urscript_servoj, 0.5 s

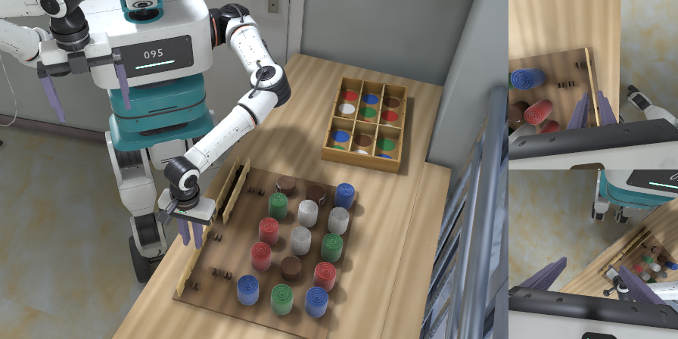R joints 149 34 -110 95 -41 102 -122, 361 -161 1247, 0 0 -100, 1 100 0, 128. L joints 93 4 -108 71 -82 75 30, 501 -11 877, 0 0 -100, -58 -82 0, 22. Torso joints 378. Base. Camera 1249 -84 1935, -65 21 -73, 31 95 0
servoj([2.6052, 0.5919, -1.9259, 1.6607, -0.7235, 1.7771, -2.1239]) # right
rq_move(0) # right
servoj([1.6202, 0.0681, -1.8774, 1.2321, -1.4226, 1.3028, 0.5189]) # left
rq_move(211) # left
set_torso([0.378])
set_base([0.000, 0.000, 0.0000])

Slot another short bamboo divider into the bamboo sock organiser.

servoj([1.5749, 0.0659, -1.9022, 1.2200, -1.4537, 1.2612, 0.5185]) # left
set_base([0.000, 0.000, 0.0005])
